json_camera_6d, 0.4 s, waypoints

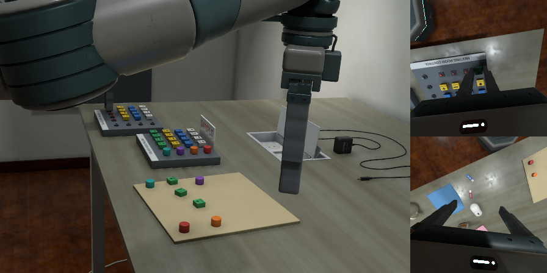R 120 39 719, -5 95 31, 21 -29 93, 128. L -343 -109 1867, -5 95 31, -31 -31 90, 28. Base. Camera 534, 5 -95 -31
{"right": {"position": [0.120, 0.039, 0.719], "rotation": [-0.975, -0.116, 0.188, 0.214, -0.291, 0.932], "gripper": 0.128}, "left": {"position": [-0.343, -0.109, 1.867], "rotation": [-0.951, 0.046, -0.307, -0.306, -0.308, 0.901], "gripper": 0.028}, "base": [0.000, 0.000, 0.000]}

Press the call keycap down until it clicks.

{"right": {"position": [0.120, 0.038, 0.719], "rotation": [-0.975, -0.115, 0.188, 0.214, -0.295, 0.931], "gripper": 0.128}, "left": {"position": [-0.342, -0.124, 1.862], "rotation": [-0.950, 0.046, -0.310, -0.308, -0.308, 0.900], "gripper": 0.028}, "base": [0.000, 0.000, 0.000]}
